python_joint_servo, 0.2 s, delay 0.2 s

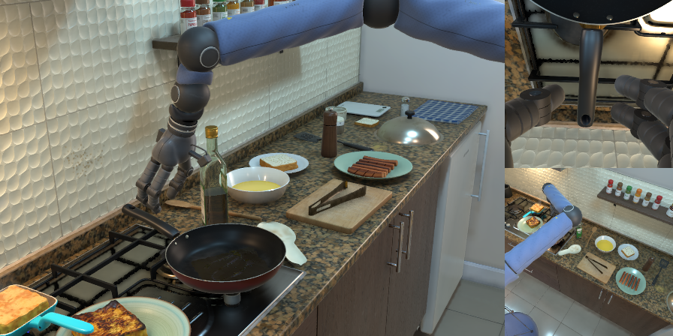R joints 103 28 -109 82 -69 -6 64, 990 -183 1082, 35 -6 -93, 17 99 0, 48, tips 0 -36 177, 15 35 178, -15 34 178. Torso joints 792. Base. Camera 336 895 1620, 35 -87 -36, -93 -37 -1
arm.servo_j([1.792, 0.490, -1.901, 1.435, -1.209, -0.110, 1.118])
arm.gripper.move(0.048)
arm.move_thumb(0.000, -0.036, 0.177)
arm.move_index(0.015, 0.035, 0.178)
arm.move_middle(-0.015, 0.034, 0.178)
torso.move(0.792)
base.move(0.000, 0.000, 0.000)

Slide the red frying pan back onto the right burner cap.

arm.servo_j([1.868, 0.534, -1.925, 1.660, -1.271, -0.039, 1.286])
torso.move(0.793)
